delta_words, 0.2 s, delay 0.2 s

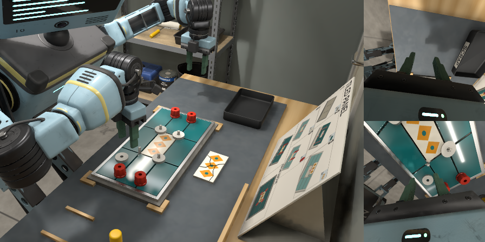R -124 576 773, 1 100 0, 67 0 -74, 46. L 74 544 1159, 1 100 0, 86 -1 -51, 47. Base. Camera 666, 2 55 83, 100 -4 0

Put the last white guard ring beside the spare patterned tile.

R left 16 down 1 near 22 tipaway 0 L right 0 tipaway 0 B500500500
